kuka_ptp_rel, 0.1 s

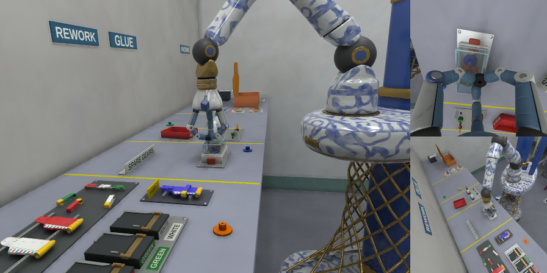R joints 28 35 21 109 -20 40 57, 494 -88 65, 0 0 -100, 62 -79 0, 20, tips 0 -15 131, 16 11 131, -18 5 132. Torso joints 527. Base. Camera 746 700 282, -28 -93 -25, -95 30 -4

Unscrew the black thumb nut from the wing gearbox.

PTP_REL {A1 2.94, A2 0.61, A3 3.96, A4 0.17, A5 -3.88, A6 0.99, A7 -8.91}
GRIP(4.8)
